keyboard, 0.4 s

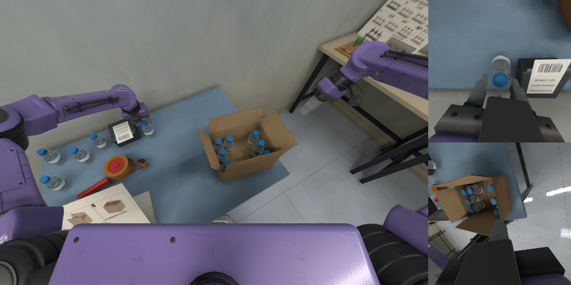R 335 465 403, -46 88 -13, 85 48 24, 0. L -348 638 485, -6 98 19, -96 0 -28, 49. Base. Head 0 60. Camera 758, 0 87 50, 100 0 0

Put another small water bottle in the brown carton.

L> f1 x33
